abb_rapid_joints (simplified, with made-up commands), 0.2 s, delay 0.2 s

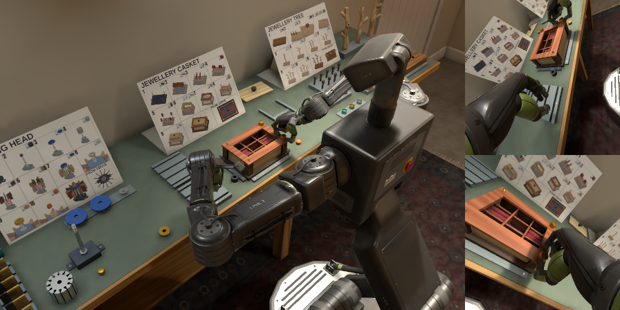R joints 85 41 -105 130 34 -78 100, 420 -93 80, 5 7 -100, 100 2 5, 15, tips 17 25 107, 17 67 108, 7 44 66, -10 41 58, -22 41 53. L joints 73 87 -81 126 95 -48 -15, 370 278 125, -1 -1 -100, -64 77 0, 13, tips 15 -33 124, 23 -61 125, 6 -61 126, -9 -40 66, -21 -39 59. Torso joints 395. Base. Camera -391 886 1125, 56 -50 -67, -67 -74 -1
T_ROB_R: MoveAbsJ [85.4,40.6,-105.3,129.9,34.3,-78.0,100.2], v10, fine, tool0;
T_ROB_R: g_MoveTo 14.9;
T_ROB_R: Set_thumb [16.9,25.4,107.4];
T_ROB_R: Set_index [17.4,66.6,108.4];
T_ROB_R: Set_middle [6.6,43.9,66.3];
T_ROB_R: Set_ring [-10.2,41.4,58.4];
T_ROB_R: Set_little [-22.0,40.7,53.0];
T_ROB_L: MoveAbsJ [73.1,87.2,-80.6,125.6,94.7,-48.2,-15.3], v10, fine, tool0;
T_ROB_L: g_MoveTo 13.4;
T_ROB_L: Set_thumb [14.8,-32.5,124.0];
T_ROB_L: Set_index [23.3,-61.1,125.2];
T_ROB_L: Set_middle [6.0,-60.9,125.8];
T_ROB_L: Set_ring [-9.4,-40.3,65.8];
T_ROB_L: Set_little [-21.2,-39.5,59.2];
Set_torso [395.3];
Set_base [0.0,0.0,0.0];

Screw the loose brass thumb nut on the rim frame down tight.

T_ROB_R: MoveAbsJ [95.9,50.2,-116.8,124.3,47.3,-35.2,49.9], v300, fine, tool0;
T_ROB_R: g_MoveTo 14.2;
T_ROB_R: Set_thumb [17.0,25.8,107.1];
T_ROB_R: Set_index [17.2,67.1,107.4];
T_ROB_R: Set_middle [6.6,44.0,73.2];
T_ROB_R: Set_ring [-10.2,40.3,63.9];
T_ROB_R: Set_little [-21.3,39.4,58.4];
T_ROB_L: MoveAbsJ [73.0,87.1,-80.6,125.4,94.8,-48.2,-15.5], v10, fine, tool0;
T_ROB_L: Set_thumb [14.7,-32.0,124.2];
T_ROB_L: Set_index [23.8,-61.6,125.7];
T_ROB_L: Set_middle [6.0,-60.7,125.7];
T_ROB_L: Set_ring [-9.4,-40.3,65.9];
T_ROB_L: Set_little [-21.0,-39.5,59.2];
Set_base [-0.1,0.1,0.0];
